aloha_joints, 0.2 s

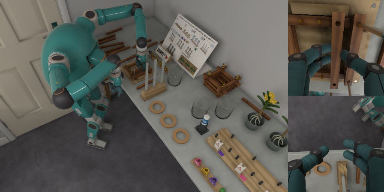R joints 100 83 -70 127 109 -91 -68, 351 -234 204, -1 -1 -100, -70 71 0, 25, tips 0 -22 146, 12 21 147, -12 20 146. L joints 90 58 -82 113 -91 80 29, 406 148 49, -2 2 -100, 70 -71 -3, 12, tips 0 15 145, 12 -14 146, -12 -14 146. Torso joints 475. Base. Camera 666 -999 1178, -13 62 -78, 98 21 1
[1.564, 1.008, -1.429, 1.980, -1.592, 1.392, 0.510, 0.09, 0.000, 0.015, 0.145, 0.012, -0.014, 0.146, -0.012, -0.014, 0.146, 1.739, 1.445, -1.225, 2.214, 1.902, -1.584, -1.182, 0.20, 0.000, -0.022, 0.146, 0.012, 0.021, 0.147, -0.012, 0.020, 0.146, 0.475, 0.000, 0.000, 0.000]

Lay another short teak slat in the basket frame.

[1.554, 1.003, -1.434, 1.977, -1.605, 1.384, 0.511, 0.00, 0.000, -0.010, 0.131, 0.012, 0.007, 0.136, -0.012, 0.007, 0.136, 1.739, 1.445, -1.225, 2.214, 1.902, -1.584, -1.181, 0.20, 0.000, -0.021, 0.146, 0.012, 0.021, 0.147, -0.012, 0.021, 0.146, 0.475, 0.000, 0.000, 0.000]
